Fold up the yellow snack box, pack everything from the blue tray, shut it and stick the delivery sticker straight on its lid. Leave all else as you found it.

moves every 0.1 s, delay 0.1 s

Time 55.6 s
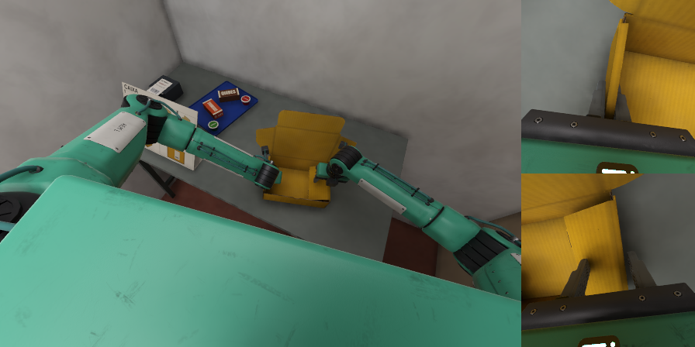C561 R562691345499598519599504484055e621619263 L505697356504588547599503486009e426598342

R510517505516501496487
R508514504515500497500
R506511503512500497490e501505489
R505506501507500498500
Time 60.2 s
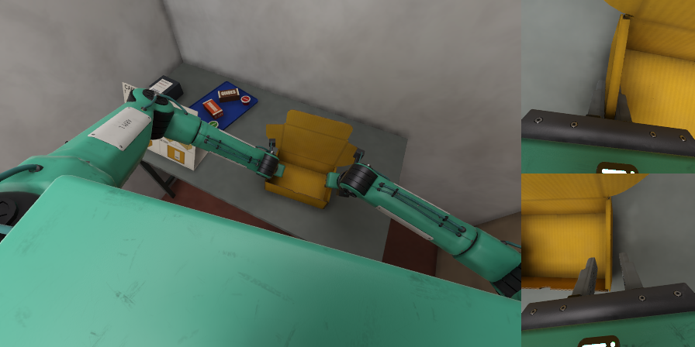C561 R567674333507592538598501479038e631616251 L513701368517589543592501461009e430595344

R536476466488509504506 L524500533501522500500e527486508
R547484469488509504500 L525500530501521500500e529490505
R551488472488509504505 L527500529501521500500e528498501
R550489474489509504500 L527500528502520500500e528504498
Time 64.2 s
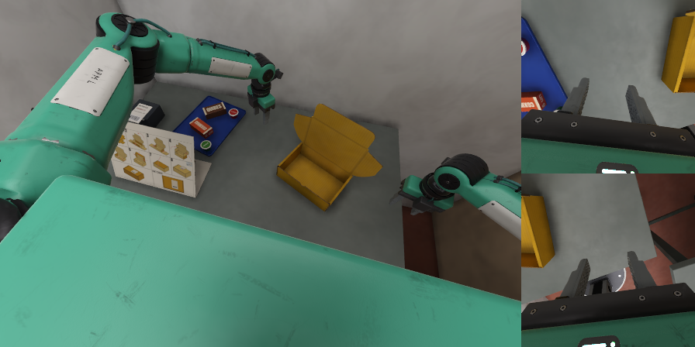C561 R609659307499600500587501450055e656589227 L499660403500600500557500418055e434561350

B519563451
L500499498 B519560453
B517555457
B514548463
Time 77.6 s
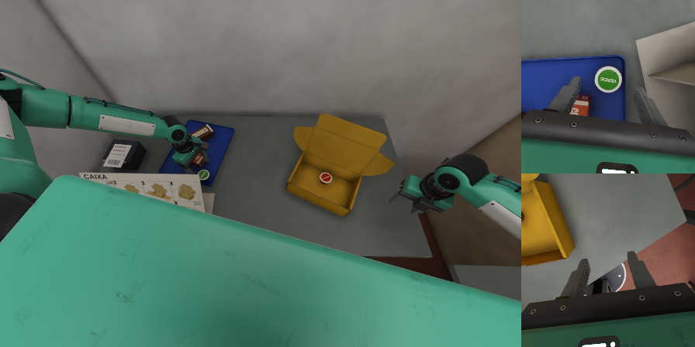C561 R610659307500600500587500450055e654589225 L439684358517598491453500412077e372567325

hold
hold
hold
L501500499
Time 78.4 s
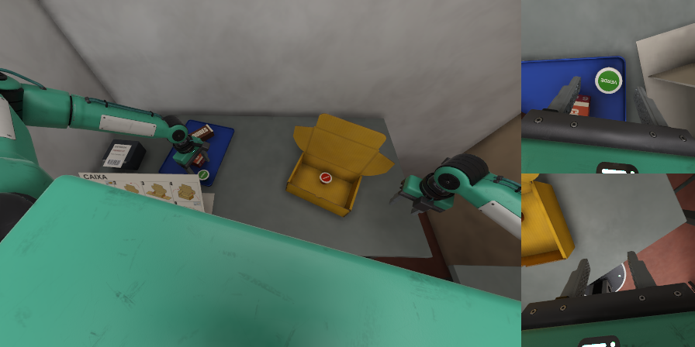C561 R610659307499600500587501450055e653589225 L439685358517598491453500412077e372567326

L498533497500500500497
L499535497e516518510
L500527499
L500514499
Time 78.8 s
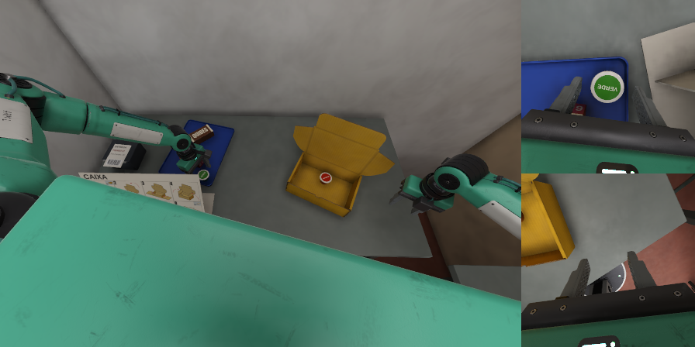C561 R610659307499600500587501450055e653589225 L438696357517598490453499412074e376572328

L500504498
hold
L500499499501500500497
L500499499500500500496
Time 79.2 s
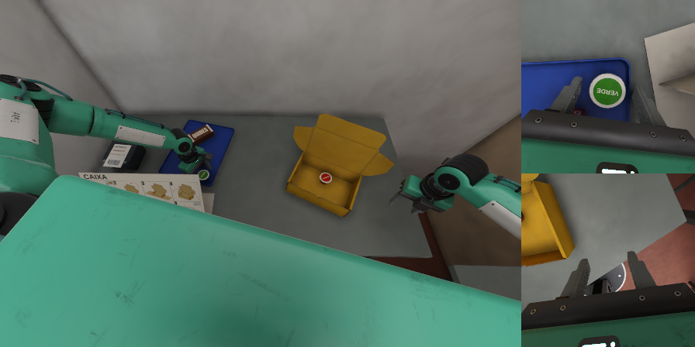C561 R610659307499600500587501450055e653589225 L438699357517598491453500412074e378575329

L500499499500500500497
hold
L500499499500500500497
hold
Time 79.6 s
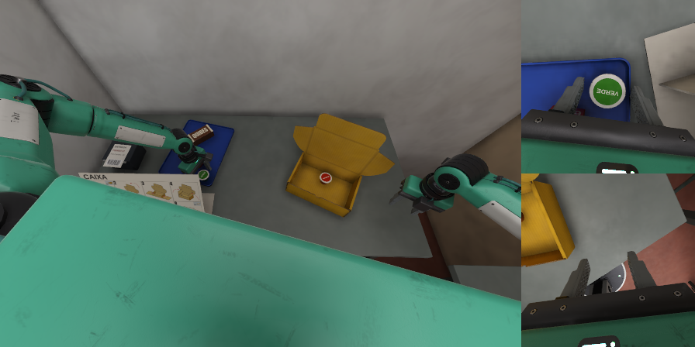C561 R610659307499600500587501450055e653589225 L438699357517598491453500412065e377575329

L500499500500500500497
hold
L500499499500500500497
hold
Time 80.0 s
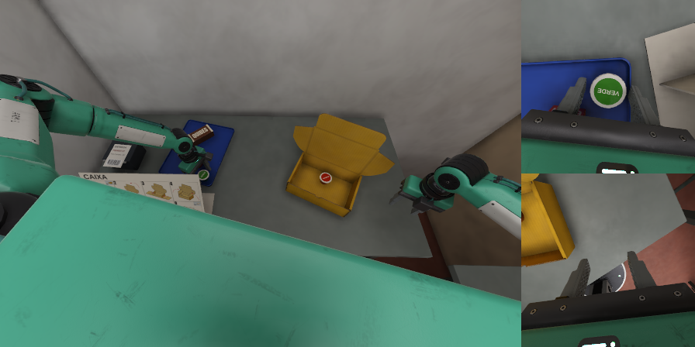C561 R610659307499600500587501450055e653589225 L438699357517598491453500412059e378575329

L499499499501500500497
hold
L500499499500500500497
hold
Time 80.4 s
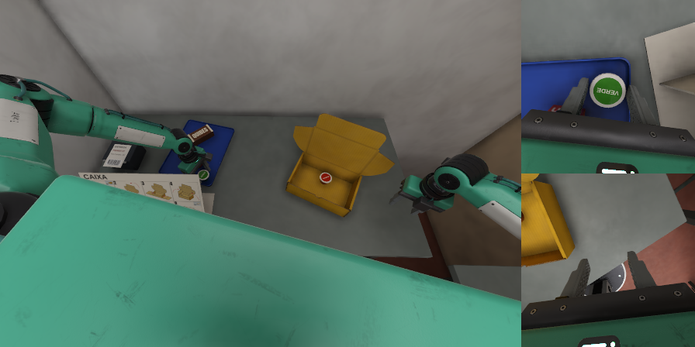C561 R610659307499600500587501450055e653589225 L438699357517598491453500412053e377574329

L500499499500500500497
hold
L500500499500500500497
hold
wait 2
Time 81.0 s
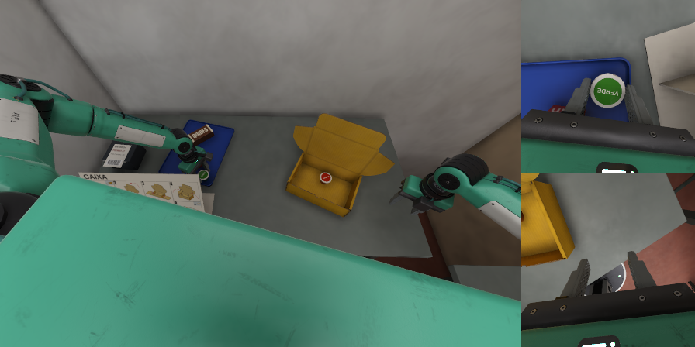C561 R610659307499600500587501450055e653589225 L438699357517598491453500412049e377575329

L502472500
L506446501
L522442505500496500500e492473499
L539454507500490500500e510483512
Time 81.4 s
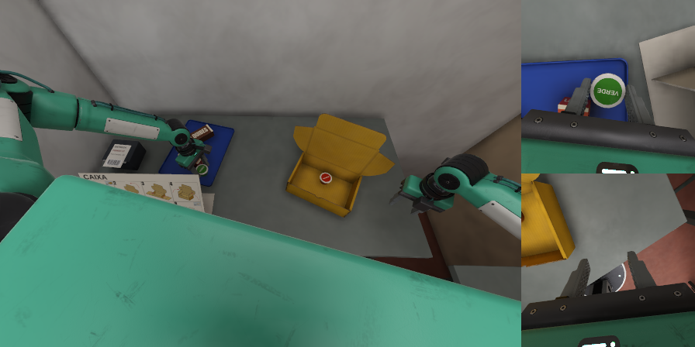C561 R610659307499600500587501450055e653589225 L440685358517598491454500411049e374569326

L554471512500480500500e526492523
L562485515500472500500
L566493515500468499500
L566495513500467499500
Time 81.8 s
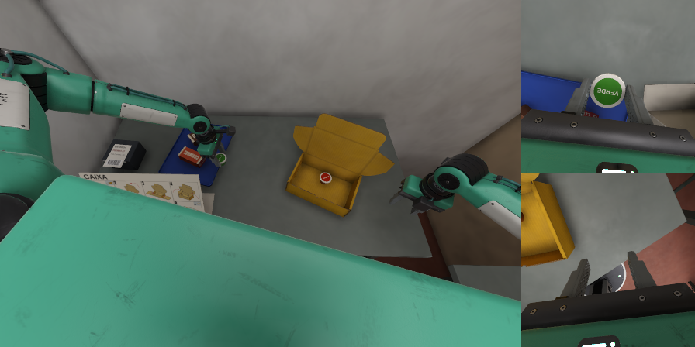C561 R610659307499600500587501450055e653589225 L463675363518598497483500401049e382565334

L566496507500467499500e550510526
L566496500500468499500e552511523
L566496492500468499500e552513519
L565496485500467499500e553516515
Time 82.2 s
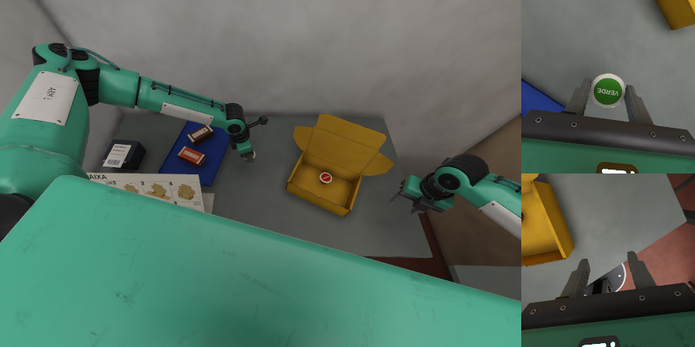C561 R610659306499600500587501450055e653589225 L492673366518598506530500405049e402569345

L563496479500467500500e554519511
L561496476500467500500e558518508
L561497473500467499500e560519504
L561497473500469499500e561519500
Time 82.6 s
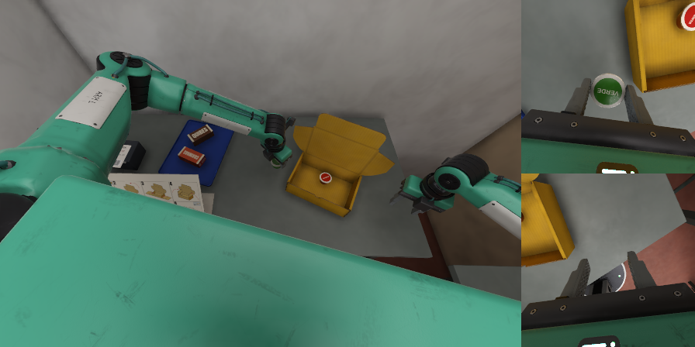C561 R610659306499600500587501450055e653589225 L518672357513598514571501429049e424576350

L561497471500477499500e562520495
L560499472500486499500e561516492
L559504472e560514488
L555511474e557515484
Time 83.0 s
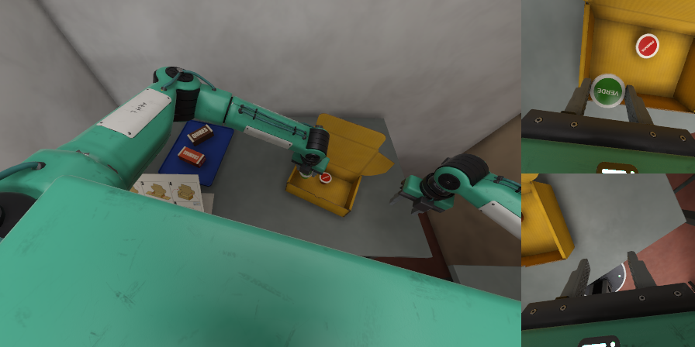C561 R609659306499600500587501450055e653589225 L544672346509598517588500453049e450584348

L537531482
L518549491
L504552497
L498542500e510523485
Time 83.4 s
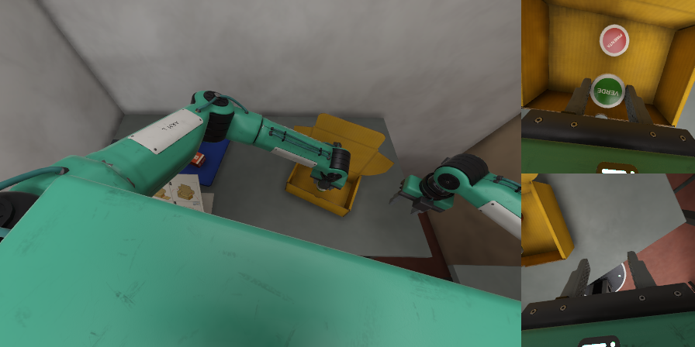C561 R609659307499600500587501450055e652589225 L558687339509598517588500453049e468593341

L497529500e507514490
L498518500501500500510
L498509499
hold
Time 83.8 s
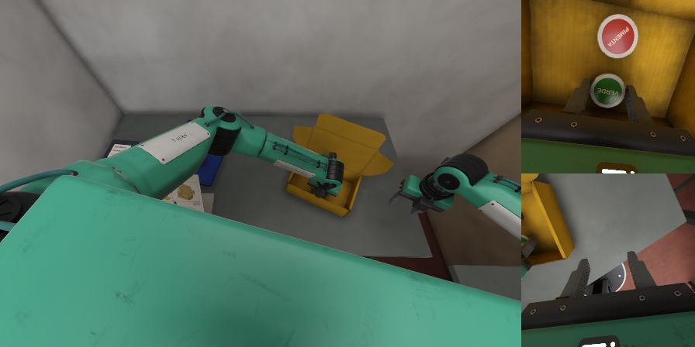C561 R609659307499600500587501450055e652589225 L559699339509598517588500453059e471601335

L498499500
hold
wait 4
L498499500
hold
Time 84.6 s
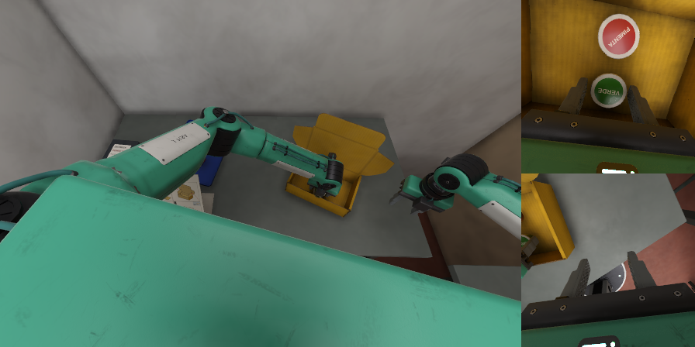C561 R609659307499600500587501450055e652589225 L558699339509598517588500453059e471601335

hold
hold
L499478499
L497458500
L491448504e485470520
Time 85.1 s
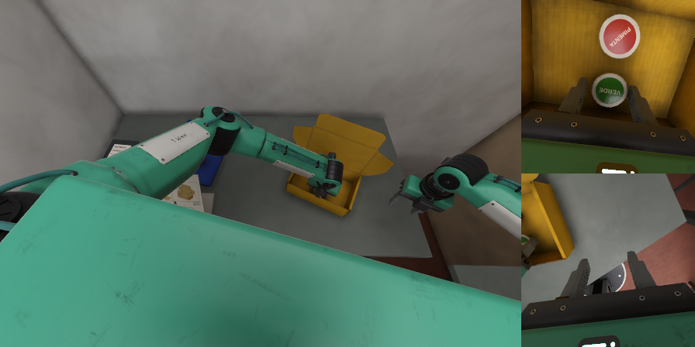C561 R609659307499600500587501450055e652589225 L558696339509598517588500453059e470600336

L481451509e478471520
L466466518e465476519
L451483526e454483516
L444494531e449488512
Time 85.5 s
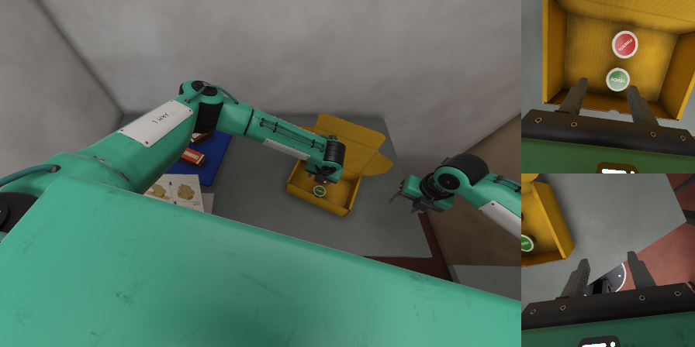C561 R609659307499600500587501450055e652589225 L551677344509598517588500453059e460588345

L443497532e449489508
L445499531500501500500e451490505
L445499530500502500506e451490502
L445500529500504500500e453489500
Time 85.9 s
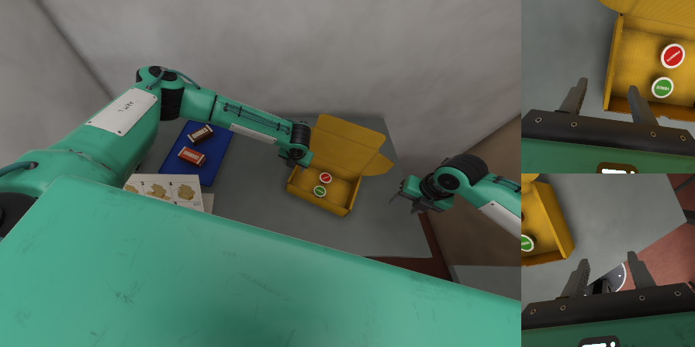C561 R609659306499600500587501450055e653589225 L528676357509598517588500452059e438583349

L445500530500506500505e455489497
L444500531500508500500e457489495
L444500531500508500505e459489493
L444500531500507501500e462490492
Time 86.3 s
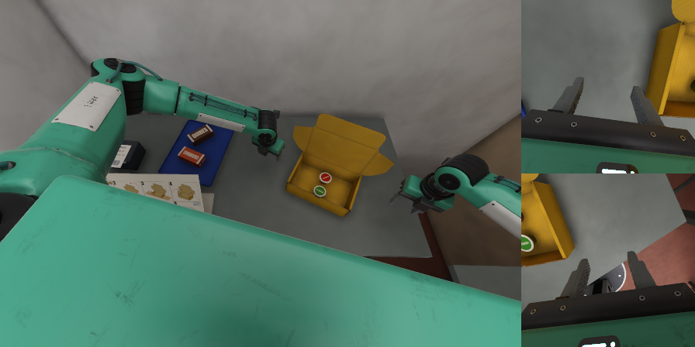C561 R610659306499600500587501450055e653589225 L505676370511598516583500445070e418578348

L445500530500507501504e466492491
L445501530500507500500e467493489
L444502531500507500500e471494489
L445502530500507500500e475496489
